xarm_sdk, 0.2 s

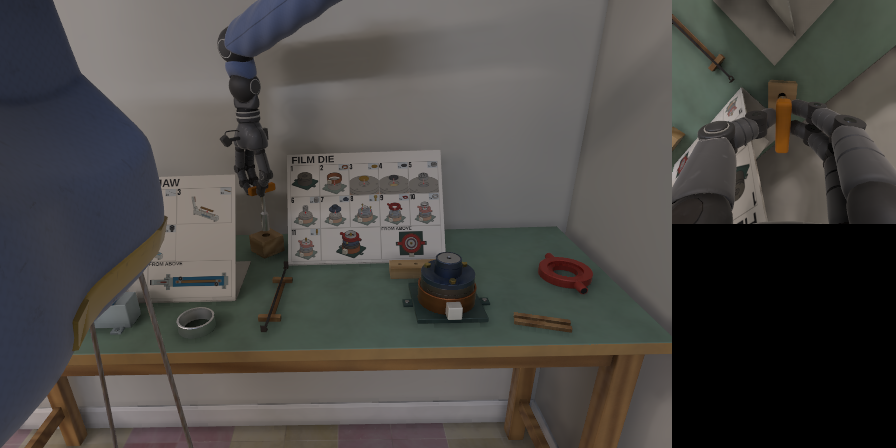R 851 -36 1015, 0 0 -100, 65 76 0, 14, tips 0 -20 176, 15 16 178, -15 17 178. Base. Camera -254 -434 1410, 90 15 -41, 15 -99 -4
arm.set_servo_cartesian([851.2, -35.5, 1014.7, -179.8, -0.1, 139.5])
arm.set_gripper_position(77)
arm.move_thumb(0.0, -19.6, 176.1)
arm.move_index(15.2, 16.4, 177.6)
arm.move_middle(-15.2, 17.0, 177.8)
base.move(0.0, 0.0, 0.0)

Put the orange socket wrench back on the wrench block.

arm.set_servo_cartesian([849.5, -35.0, 1010.2, -179.8, -0.1, 139.5])
arm.set_gripper_position(0)
arm.move_thumb(0.0, 4.0, 165.4)
arm.move_index(15.2, -1.9, 170.3)
arm.move_middle(-15.2, -1.9, 170.3)
base.move(0.1, -0.1, 0.0)
